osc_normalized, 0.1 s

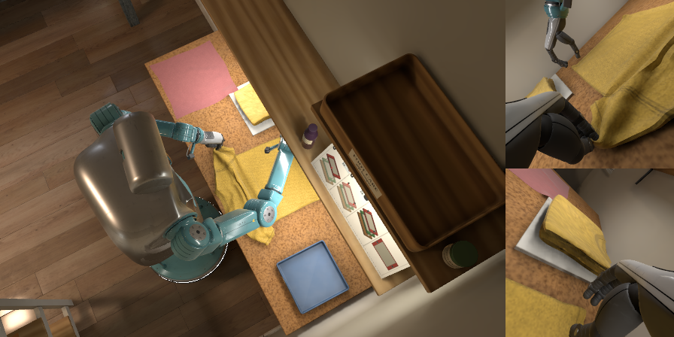R 611 -33 45, 13 -3 -99, 58 81 5, 40, tips 15 19 124, 21 75 126, 4 75 125. L 344 106 20, -1 -5 -100, -95 31 0, 0, tips 7 -50 120, 18 -52 125, 3 -55 126. Base. Camera 108 -497 1698, 17 25 -95, 81 -59 -1

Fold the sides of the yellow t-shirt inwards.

[0.016, 0.007, -0.037, 0.002, -0.008, 0.013, 0.16, 0.000, 0.000, 0.000, 0.000, 0.000, 0.000, 0.000, 0.000, 0.000, 0.000, 0.000, 0.000, 0.000, 0.000, 0.000, 1.00, 0.000, 0.000, 0.000, 0.000, 0.000, 0.000, 0.000, 0.000, 0.000, 0.000, 0.000, 0.000]
